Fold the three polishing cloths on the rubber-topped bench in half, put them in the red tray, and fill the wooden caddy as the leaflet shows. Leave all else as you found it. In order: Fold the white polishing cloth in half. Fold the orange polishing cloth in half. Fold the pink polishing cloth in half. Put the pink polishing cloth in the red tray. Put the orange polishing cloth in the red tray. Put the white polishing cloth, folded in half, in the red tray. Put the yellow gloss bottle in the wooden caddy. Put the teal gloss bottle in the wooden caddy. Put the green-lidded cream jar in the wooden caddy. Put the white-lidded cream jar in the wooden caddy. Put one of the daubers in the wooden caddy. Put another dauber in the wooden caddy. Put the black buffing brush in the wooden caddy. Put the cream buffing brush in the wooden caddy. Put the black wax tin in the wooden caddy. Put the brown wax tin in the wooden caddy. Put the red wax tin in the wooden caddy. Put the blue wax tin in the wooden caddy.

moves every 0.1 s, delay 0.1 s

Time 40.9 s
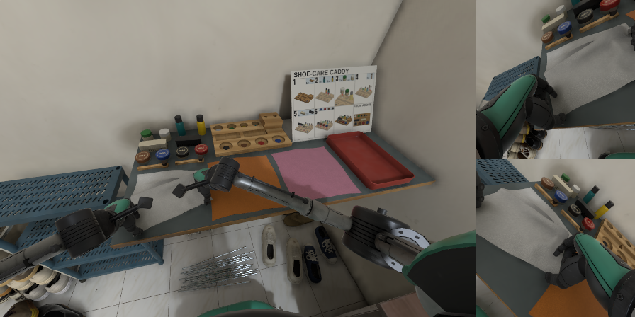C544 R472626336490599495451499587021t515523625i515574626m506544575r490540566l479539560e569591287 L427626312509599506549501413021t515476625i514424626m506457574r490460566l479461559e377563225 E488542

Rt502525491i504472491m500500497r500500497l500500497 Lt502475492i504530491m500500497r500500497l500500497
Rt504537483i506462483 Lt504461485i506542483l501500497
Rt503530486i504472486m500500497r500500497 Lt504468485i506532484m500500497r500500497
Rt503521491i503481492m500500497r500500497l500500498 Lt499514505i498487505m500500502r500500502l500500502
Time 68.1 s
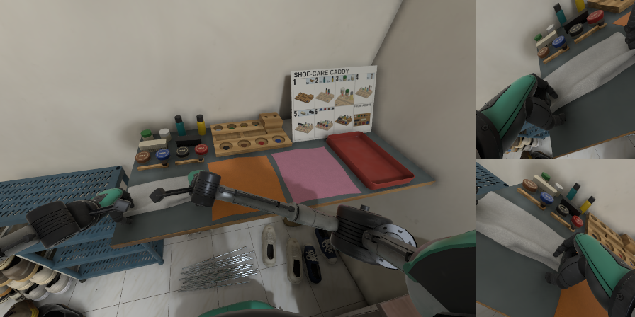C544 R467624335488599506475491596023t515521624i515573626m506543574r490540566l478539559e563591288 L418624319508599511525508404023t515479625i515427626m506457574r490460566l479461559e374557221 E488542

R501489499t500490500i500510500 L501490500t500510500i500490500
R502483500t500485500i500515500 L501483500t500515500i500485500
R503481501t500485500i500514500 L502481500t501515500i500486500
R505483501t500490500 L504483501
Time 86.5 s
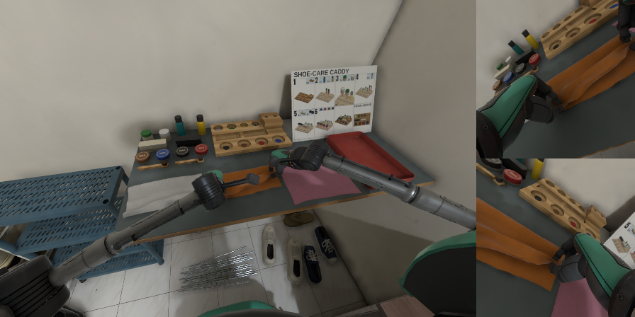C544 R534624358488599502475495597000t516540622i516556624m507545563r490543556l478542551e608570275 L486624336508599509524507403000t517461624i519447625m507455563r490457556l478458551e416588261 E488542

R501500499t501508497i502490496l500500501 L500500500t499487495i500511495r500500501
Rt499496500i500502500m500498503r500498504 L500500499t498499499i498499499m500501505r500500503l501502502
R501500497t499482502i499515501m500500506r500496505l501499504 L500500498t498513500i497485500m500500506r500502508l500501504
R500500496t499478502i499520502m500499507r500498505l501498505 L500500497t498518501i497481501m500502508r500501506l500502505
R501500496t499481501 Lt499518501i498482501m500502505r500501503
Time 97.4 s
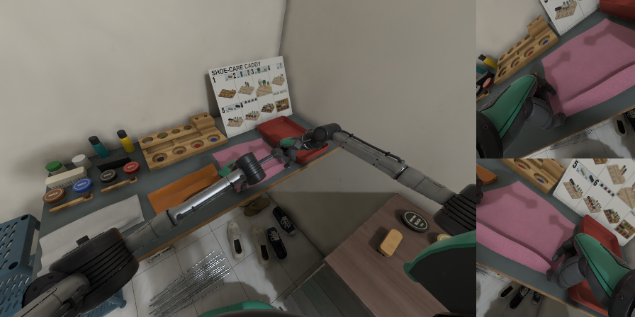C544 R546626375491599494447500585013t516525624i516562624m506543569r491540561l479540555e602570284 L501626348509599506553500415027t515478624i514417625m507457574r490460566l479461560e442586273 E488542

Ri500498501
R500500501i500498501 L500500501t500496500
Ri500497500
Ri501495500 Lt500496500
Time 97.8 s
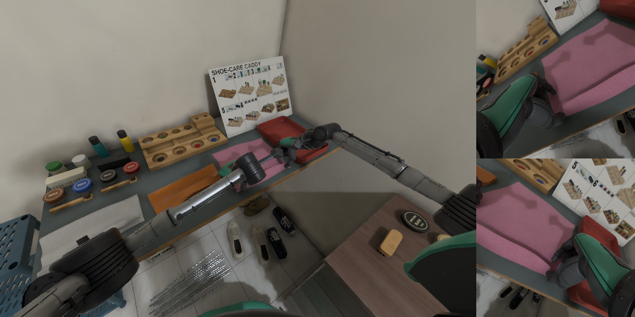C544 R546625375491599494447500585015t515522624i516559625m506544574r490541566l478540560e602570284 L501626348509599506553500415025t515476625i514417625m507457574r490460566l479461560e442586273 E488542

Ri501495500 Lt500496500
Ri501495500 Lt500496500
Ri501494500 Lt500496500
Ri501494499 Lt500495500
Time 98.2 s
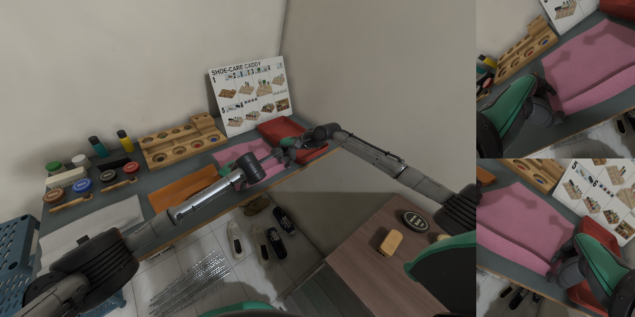C544 R546625375491599495447500585013t515521624i517555626m506544574r490541566l478540560e602570284 L501626348509599506553500415022t515474625i514417625m507457574r490460566l479461560e442586273 E488542

Ri501493499
Ri501494498 Lt500495499
Rt500505499i500497499 Lt500495499
Rt501513498i501492497m501500498r500500498l500500498
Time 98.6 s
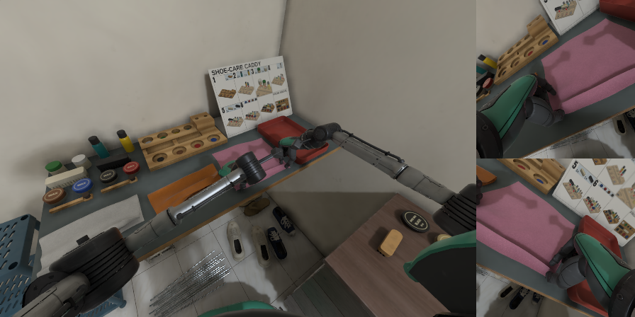C544 R546626375491599494447500585008t515522624i518545624m506544574r490541566l478540560e602570284 L501626348509599506553500415018t515470624i514417625m507457574r490460566l479461560e442586273 E488542

Rt501519496i502490495m501500497r500500497
Rt499502501i499503501m501500500r500499500l500499500
Rt500502500i500501500m500500501 Lt500498500
Rt500510498i501495498m499500500r499500500l501500500
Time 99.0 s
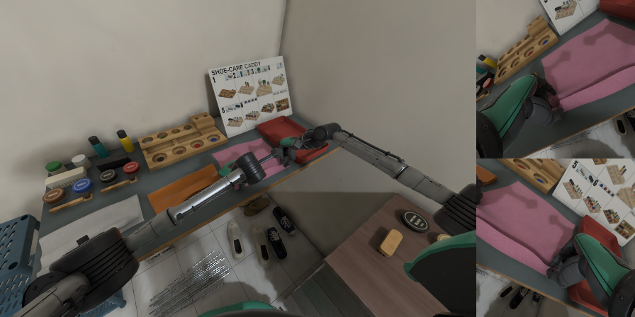C544 R546626375491599494447500585002t516528624i518544623m507544573r490540565l478539559e602570284 L501626348509599506553500415015t516467624i515417625m507457574r490460566l479461560e442586273 E488542

Rt501517496i503487494m500500497r500500497l501501497
Rt501518495i503486493 Lt499498500
Rm500500497r500500497 Lt499498500
Rm500500497r500500497l500500498
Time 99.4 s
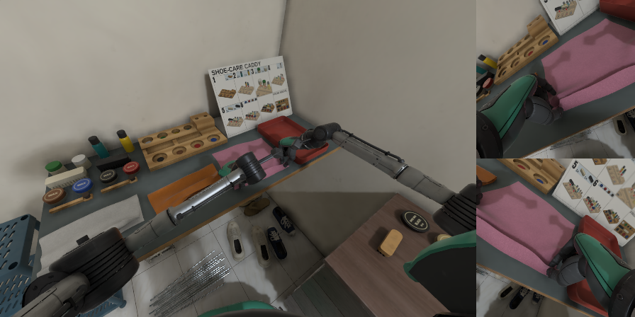C544 R546626375491599494447500585000t516529624i518543623m507544570r490540562l479540556e602570284 L501626348509599506553500415013t515465624i515417625m507457574r490460566l479461560e442586273 E488542

Rm500500497l500500498 Lt500497500
Rt501519494i503485492m500500497r500500497l500501498
Rt501520494i503484492m500500497r500501497l501501498 Lt500497500
Rm500500497l500501498 Lt500497500
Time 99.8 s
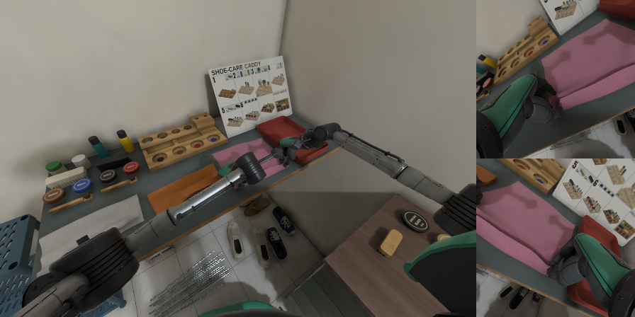C544 R546626375491599494447500585000t516529624i518544623m506544567r490540559l479540554e602570284 L501626348509599506553500415011t515463624i515417625m507457574r490460566l479461560e442586273 E488542

Rm500500497r500501498l500501498 Lt500497500
Rt501521493 Lt500497500
Rm500501498r499501499l500501499 Lt500496500
hold
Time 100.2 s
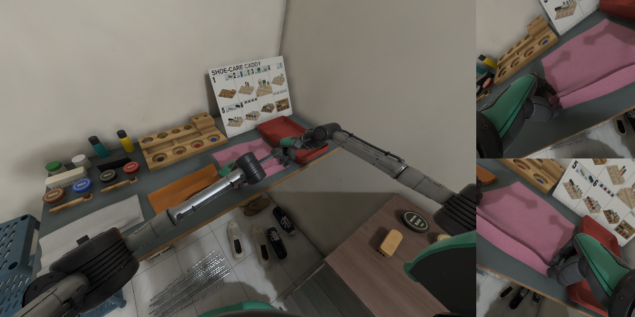C544 R546626375491599494447500585000t516529624i518543623m506544564r490541557l478542552e602570284 L501626348509599506553500415008t515460625i515417625m507457574r490460566l479461560e442586273 E488542

Rr499501499 Lt500494500
Rr500501499l500500499
Rr500502499
Li501503500
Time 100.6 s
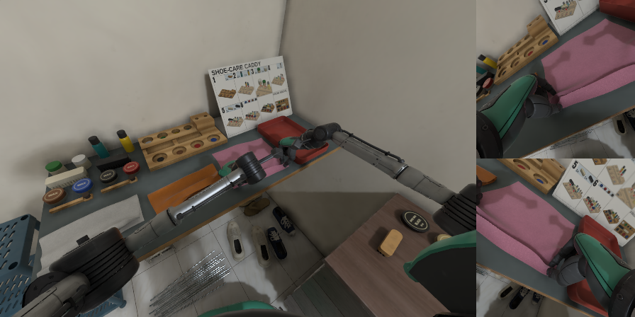C544 R546626375491599494447500585000t516529624i518543623m506545563r490542556l478542551e602570284 L501626348509599506553500415005t515456625i515417625m507457574r490460566l479461560e442586273 E488542

Lt500490497i501511500m500500499r500500499l500499499
Lt501483493i501518498m500500497r500500497l500500497
L500499500t502478491i502522496
L500498500i502518496m500500497r500500497l501500497
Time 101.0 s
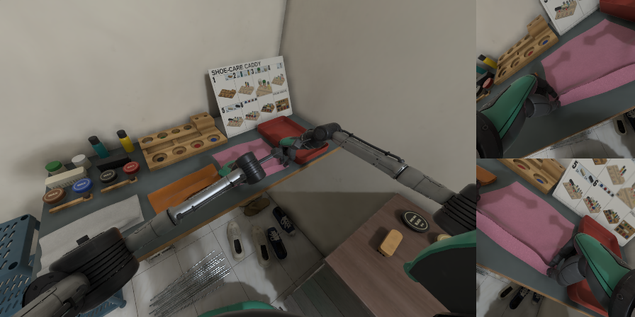C544 R546626375491599494447500585000t516529624i518543623m506545563r490543556l478542551e602570284 L501626348509599506553500415000t516445621i515430624m507456572r490460564l479461557e442586273 E488542

Li502515497m500500497r500500497l501499497
Lm500500497
Lm500500497r500500497l500500498
Li501516496m500500497r500499497l500500498
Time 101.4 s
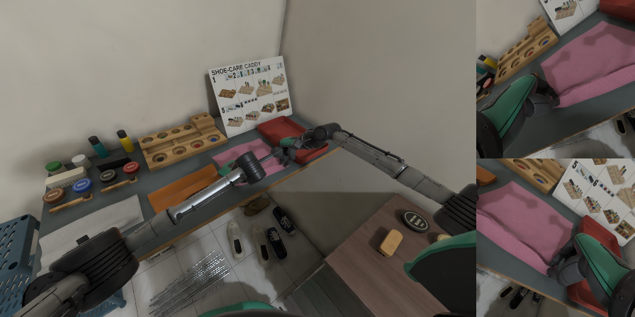C544 R546626375491599494447500585000t516529624i518543623m506545563r490543556l478542551e602570284 L501626348509599506553500415000t516445622i516430625m506455570r490460560l479460554e442586273 E488542

Lm500500497l500500498
Lm500500497r500499498l500499498
Lm500500497r500499498
Lm500500497l500499499
Lm500500497r500499499l500499499
Lr499499499
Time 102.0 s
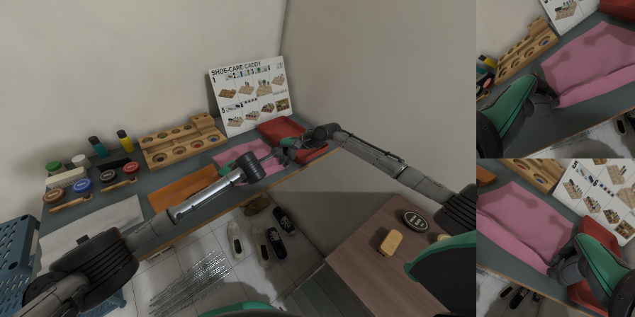C544 R546626375491599494447500585000t516529624i518543623m506545563r490543556l478542551e602570284 L501625348509599506553500415000t516445622i515430625m506453566r490458556l478459551e442586273 E488542

hold
Lm500501498r499499499
L500499500
R499497501 L500496499501501500500
R498492503501501501500 L500492499m500501498
R497486505502501501500 L500487499502502501500r500499500
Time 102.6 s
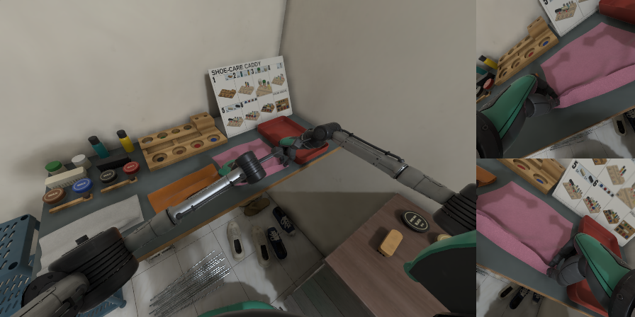C544 R545624376490599495447500585000t516529624i518543623m506545563r490543556l478542551e602570284 L501624348509599507552501415000t516445622i515431625m506454566r489458556l478458551e441586272 E488542

R497483505502502501500 L501483499502503502500
R496481506502502501500 L501481499503503502500
R496481506502502501500 L501481499503503502500
R496481506503502501500 L500480499503503502500m500501498
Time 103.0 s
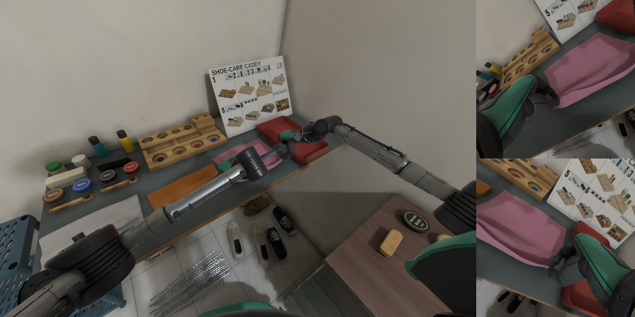C544 R544617378489599498450496586000t515529624i518543623m506545563r490543556l478542551e602568285 L502617348507599510549505413000t516445622i515431625m506454565r490457556l478458551e440585274 E488542

R497482506503502501500 L501481499502503501500
R497486505 L501485499502503501500
R498490503501501501500 L500490499
R499495501 L500495499
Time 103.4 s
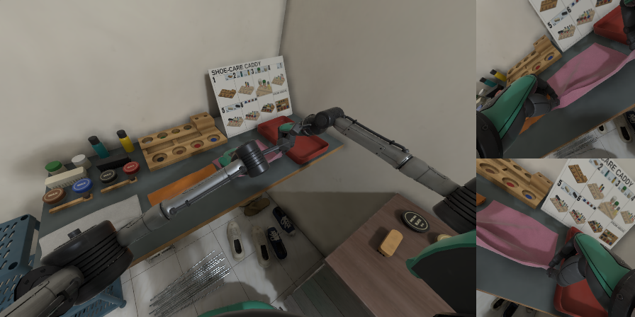C544 R543612380488599501451493587000t515529624i518543623m506545563r490543556l478542551e602567285 L502611348505599513545509411000t516445622i515431625m506454565r490457556l478458551e439583275 E488542

hold
R499499500 L500499500
hold
hold
hold
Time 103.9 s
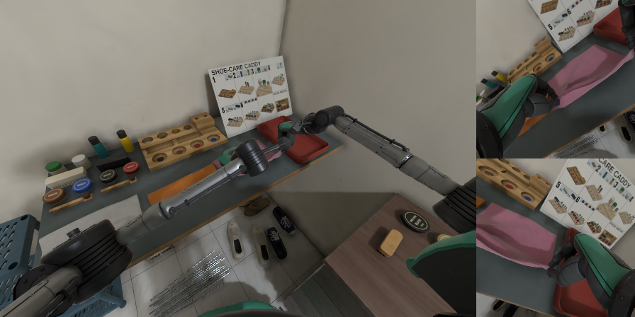C544 R543611380488599501452493587000t515529624i518543623m506545563r490543556l478542551e602567285 L502610348506599512546509411000t516445622i515431625m506454565r490457556l478458551e439583275 E488542

R500493500 L500494499501501500500
R501486500501501501500 L500486499502502501500
R501476500502501501500 L500477499503503501500e495492506
R500471499502502501500 L500471499504504502500e494489508
R500466499502502501500 L499468498504504502500
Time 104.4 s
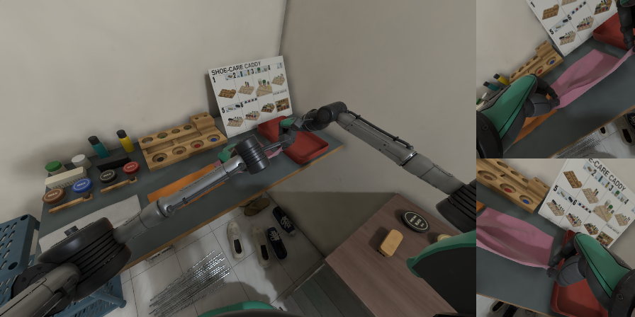C544 R543605380487599503453491588000t515529624i518543623m506545563r490543556l478542551e604565285 L502604347505599515543512410000t516445622i515431625m506454565r490457556l478458551e437581277 E488542

R500467499502502501500 L500467498504504502500
R500466500502502501500 L500468499503504501500
R501466500502502501500 L500468499503504501500
R501467500502502501500 L499468499504504502500
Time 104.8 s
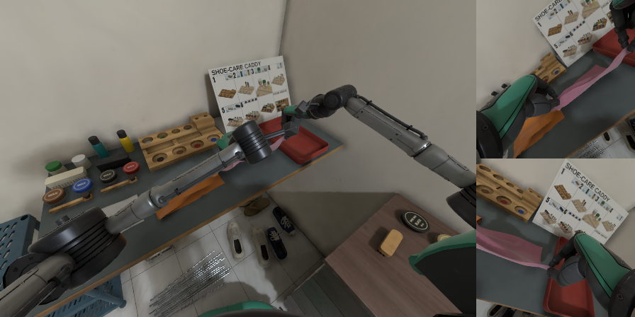C544 R543591380485599506456488589000t515529624i518543623m506545563r490543556l478542551e606561285 L502591347504598520537517409000t516445622i515431625m506454565r490457556l478458551e436577279 E488542

R500466500502502502500 L499468498504504502500
R500467499502502501500 L500468498504504502500e496487508
R500467499502502501500 L500469499503504501500e497486508
R500473500 L499474499503503501500
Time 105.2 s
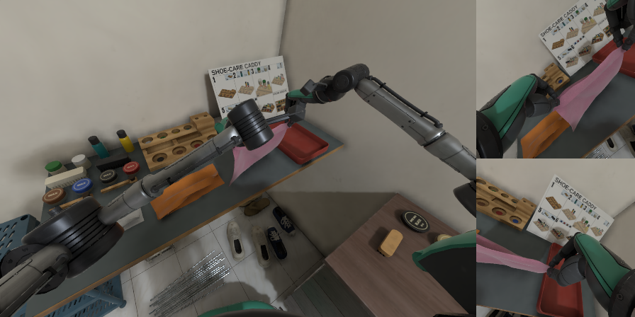C544 R543578380484598510458484590000t515530624i518543623m506545563r490543556l478542551e606558286 L501578347503597526532523408000t516445622i515431625m506454565r490457556l478458551e435572282 E488542

R501480500501501501500 L499481499502503501500
R500490500 L500490500
L500496500
hold
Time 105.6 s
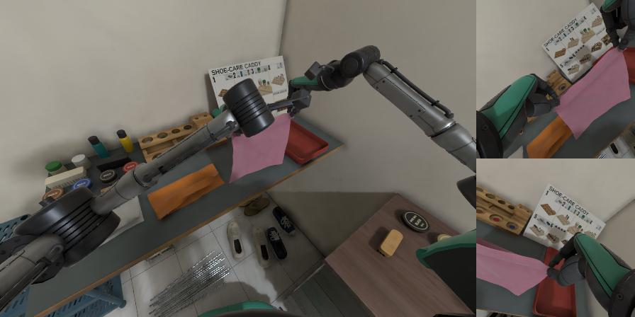C544 R543571380483598511460483590000t515530624i518543623m506545563r490543556l478542551e606557287 L501572347502596528528526408000t516445622i515431625m506454565r490457556l478458551e435570283 E488542

hold
hold
hold
hold
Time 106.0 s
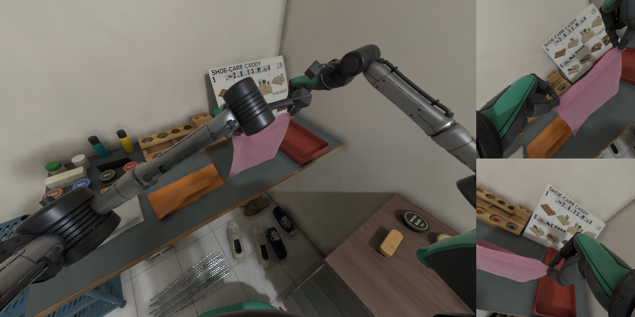C544 R543571380483598511460483590000t515530624i518543623m506545563r490543556l478542551e606557287 L501572346502596528528526408000t516445622i515431625m506454565r490457556l478458551e435570283 E488542

hold
hold
hold
hold
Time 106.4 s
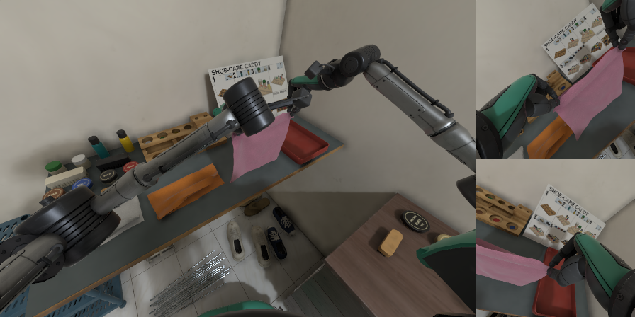C544 R543571380483598511460483590000t515530624i518543623m506545563r490543556l478542551e606557287 L501572346502596528528526408000t516445622i515431625m506454565r490457556l478458551e435570283 E488542

hold
hold
hold
hold
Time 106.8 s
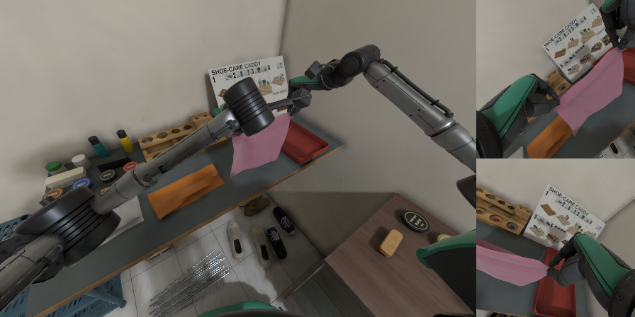C544 R543571380483598511460483590000t515530624i518543623m506545563r490543556l478542551e606557287 L501572346502596528528526408000t516445622i515431625m506454565r490457556l478458551e435570283 E488542

hold
hold
hold
hold
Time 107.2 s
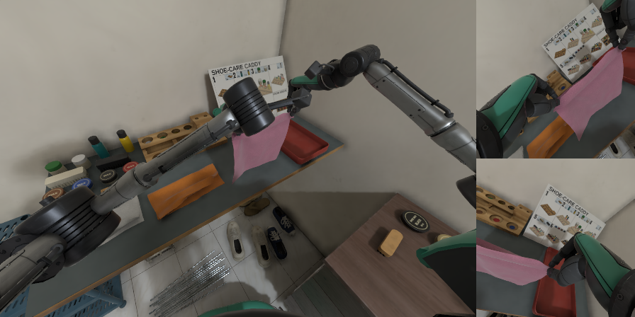C544 R543571380483598511460483590000t515530624i518543623m506545563r490543556l478542551e606557287 L501572346502596528528526408000t516445622i515431625m506454565r490457556l478458551e435570283 E488542

hold
hold
hold
hold
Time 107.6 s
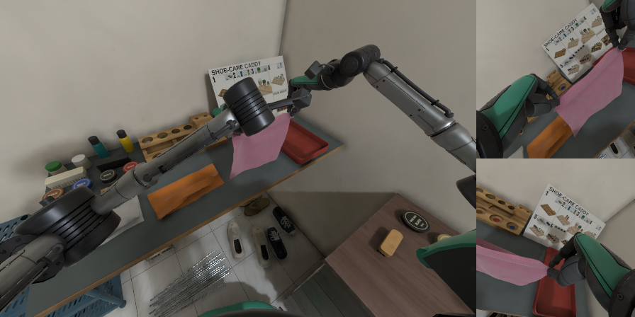C544 R543571380483598511460483590000t515530624i518543623m506545563r490543556l478542551e606557287 L501572346502596528528526408000t516445622i515431625m506454565r490457556l478458551e435570283 E488542

hold
hold
hold
hold
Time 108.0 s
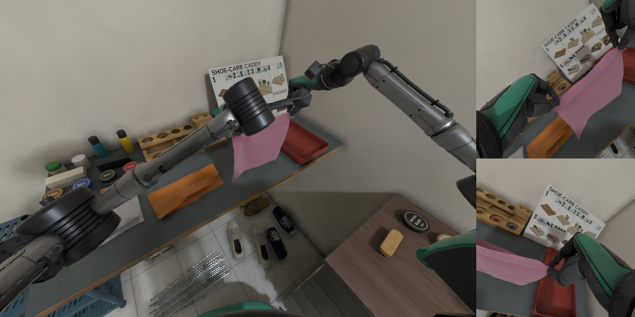C544 R543571380483598511460483590000t515530624i518543623m506545563r490543556l478542551e606557287 L501572346502596528528526408000t516445622i515431625m506454565r490457556l478458551e435570283 E488542

hold
hold
hold
hold
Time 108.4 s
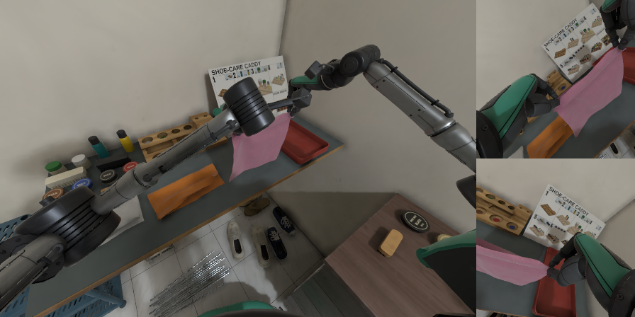C544 R543571380483598511460483590000t515530624i518543623m506545563r490543556l478542551e606557287 L501572346502596528528526408000t516445622i515431625m506454565r490457556l478458551e435570283 E488542

hold
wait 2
L500503500
R501500500 L500508500
R501501501 L500513501500499500500
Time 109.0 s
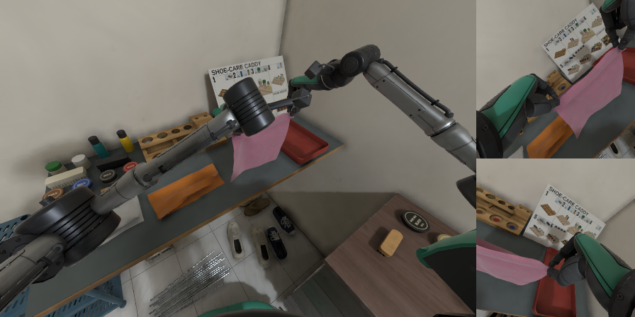C544 R543571380483598511460483590000t515530624i518543623m506545563r490543556l478542551e606557287 L501572346502596528528526408000t516445622i515431625m506454565r490457556l478458551e435571283 E488542

R501502501 L501516502
R500503501 L501516502499499499500
R499504501 L499516502
R498505503501500500500 L498513503499499499500
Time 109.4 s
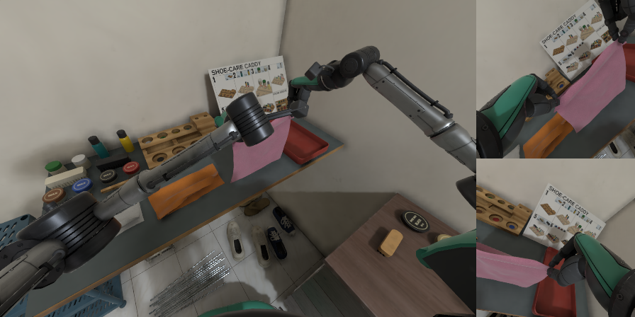C544 R543572381483598511460483590000t515530624i518543623m506545563r490543556l478542551e606557287 L502579347503596527530525408000t516445622i515431625m506454565r490457556l478458551e435574281 E488542

R496506505 L496512506499498500500
R494508509 L495510509498498500500
R492509512501500500500 L493510512
R491510514 L492509513499499499500
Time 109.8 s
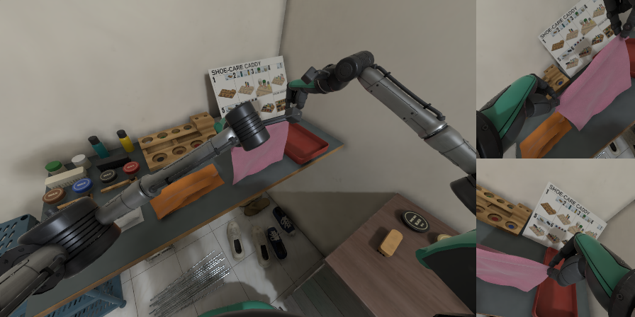C544 R542575383483598512460482590000t515530624i518543623m506545563r490543556l478542551e603559289 L500584350502597525532523408000t516445622i515431625m506454565r490457556l478458551e434575281 E488542

R490511514 L490509514499498499500
R491511513501500501500 L491509514
R492511513e491503507 L491511513499499500500e496498500
R492511513 L492512512500499500500
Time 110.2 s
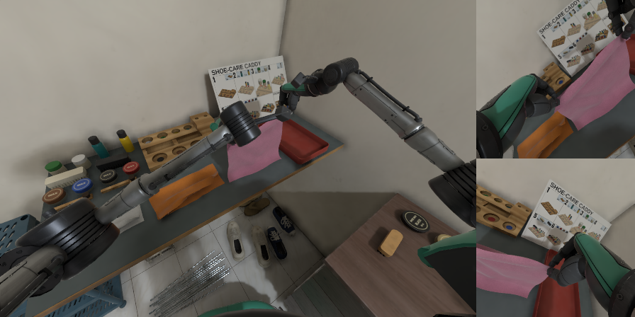C544 R538580389482598513460481590000t515530624i518543623m506545563r490543556l478542551e599561292 L497588356503597524534521408000t516445622i515431625m506454565r490457556l478458551e433575280 E488542

R492512513502501500500 L492512512500498500500
R491513512 L492513513
R492513512 L492513513
R492513513501500500500 L491513513501499500500
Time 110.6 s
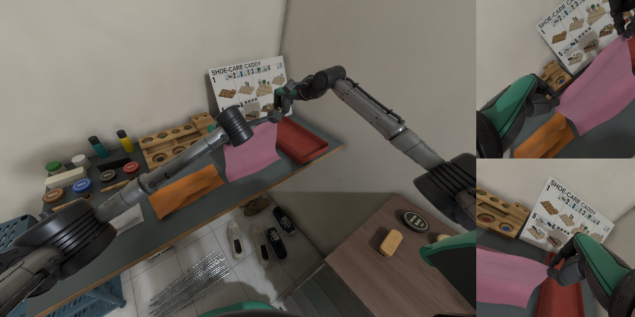C544 R535585394482597514460480590000t515530624i518543623m506545563r490543556l478542551e594563295 L493593361502597523535521409000t516445622i515431625m506454565r490457556l478458551e433575280 E488542

R491513513502500501500 L491513513
R491513513 L492514513500498500500
R492514513 L492514512
R491515514501500500500 L492515512
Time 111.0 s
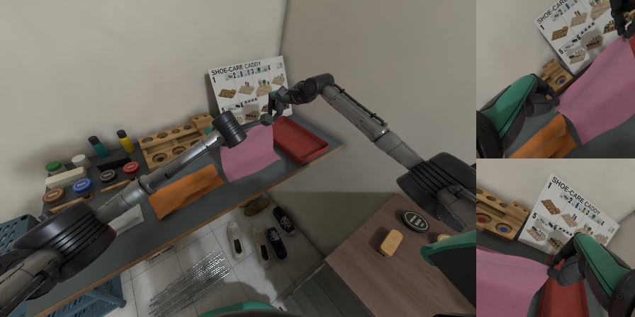C544 R532590399482597515460478589000t515530624i518543623m506545563r490543556l478542551e590565297 L490598366502597523537521409000t516445622i515431625m506454565r490457556l478458551e433576279 E488542

R491515514 L491515513501499500500
R491516513501500500500 L491516514
R491516514502500501500 L491517513500498500500
R491516514 L491517513
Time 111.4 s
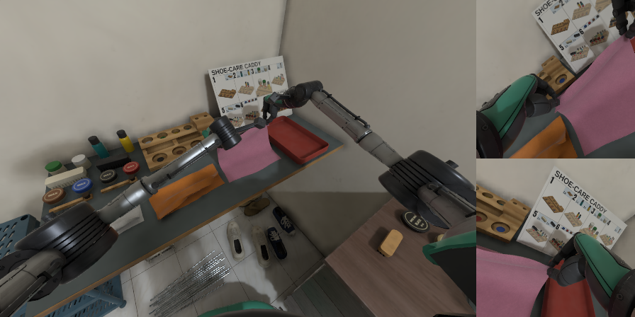C544 R528597405481597516460478589000t515530624i518543623m506545563r490543556l478542551e582567301 L487605372501597523538521410000t516445622i515431625m506454565r490457556l478458551e434576279 E488542

R491515514 L492516513
R493513512 L493514511501499500500
R495511508501500500500 L495510508e501498502
R497505504 L497506504
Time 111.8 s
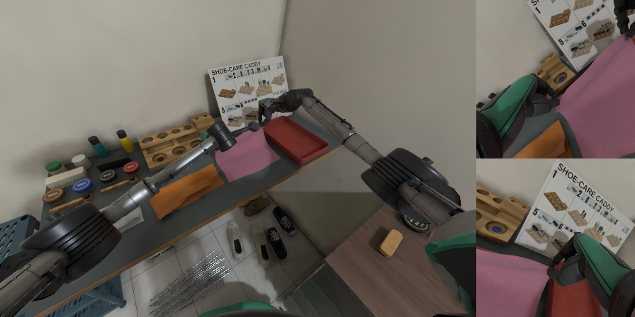C544 R525603411480597517460477589000t515530624i518543623m506545563r490543556l478542551e576567303 L484611376501597523540521411000t516445622i515431625m506454565r490457556l478458551e435576279 E488542

R499501501
hold
hold
hold
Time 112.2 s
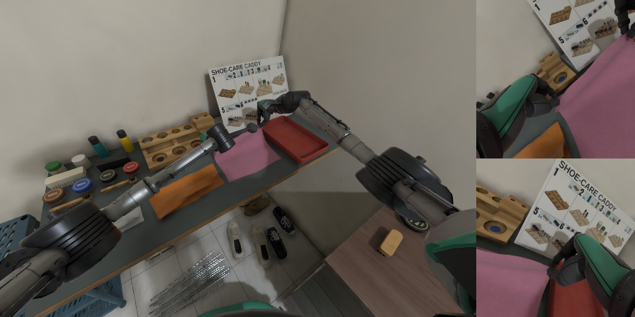C544 R524604411480596517460476588000t515530624i518543623m506545563r490543556l478542551e575567304 L483612377501597524540521411000t516445622i515431625m506454565r490457556l478458551e435576280 E488542

R502502497 L501501498499499499500
R504505494499499499500 L502502497
R507509489497498498500 L504504494498498499500
R509511486496498498500 L505505493498498499500
